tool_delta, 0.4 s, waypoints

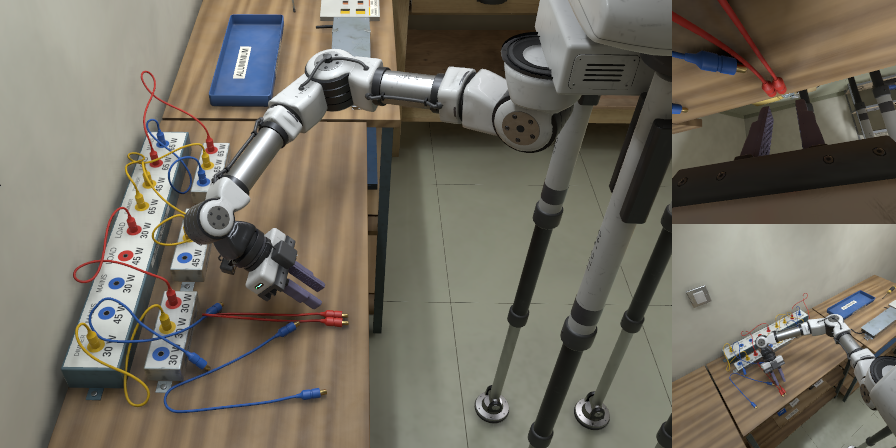R -43 926 807, 73 67 -9, 13 -1 99, 29. Base. Camera 1804, -1 69 73, 100 1 0

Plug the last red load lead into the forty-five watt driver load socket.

R505498507500500500504
